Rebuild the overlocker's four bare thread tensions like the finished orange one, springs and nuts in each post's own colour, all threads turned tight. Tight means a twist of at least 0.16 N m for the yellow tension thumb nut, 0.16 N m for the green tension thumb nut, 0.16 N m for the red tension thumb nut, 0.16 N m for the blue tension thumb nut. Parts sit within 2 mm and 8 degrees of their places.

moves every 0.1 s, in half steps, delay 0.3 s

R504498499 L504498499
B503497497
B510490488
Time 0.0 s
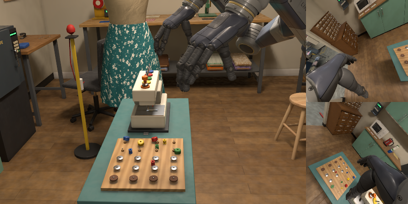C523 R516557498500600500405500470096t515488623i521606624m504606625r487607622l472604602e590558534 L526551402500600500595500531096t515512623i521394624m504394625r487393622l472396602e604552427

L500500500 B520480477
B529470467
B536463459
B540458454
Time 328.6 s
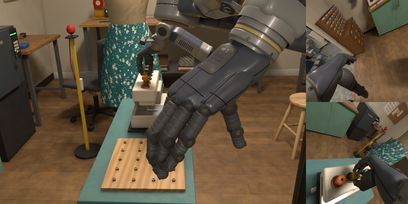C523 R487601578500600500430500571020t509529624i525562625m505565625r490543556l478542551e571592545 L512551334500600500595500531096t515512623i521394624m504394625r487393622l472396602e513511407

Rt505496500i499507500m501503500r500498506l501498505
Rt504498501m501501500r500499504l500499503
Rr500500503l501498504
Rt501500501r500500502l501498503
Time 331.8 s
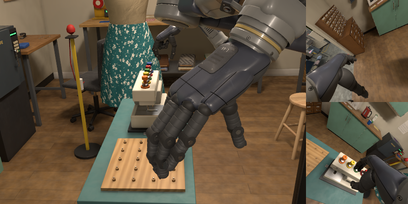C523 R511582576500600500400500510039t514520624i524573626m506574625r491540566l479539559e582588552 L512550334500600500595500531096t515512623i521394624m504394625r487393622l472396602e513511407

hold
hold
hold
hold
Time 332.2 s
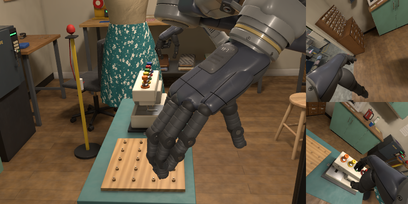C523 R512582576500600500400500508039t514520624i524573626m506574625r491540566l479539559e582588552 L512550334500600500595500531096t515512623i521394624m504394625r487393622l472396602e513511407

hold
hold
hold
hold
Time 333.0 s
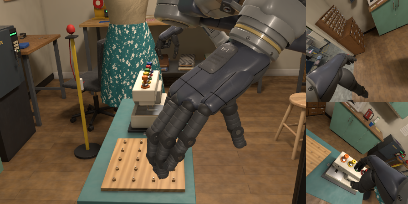C523 R512582576500600500400500508039t514520624i524573626m506574625r491540566l479539559e582588552 L512550334500600500595500531096t515512623i521394624m504394625r487393622l472396602e513511407

done
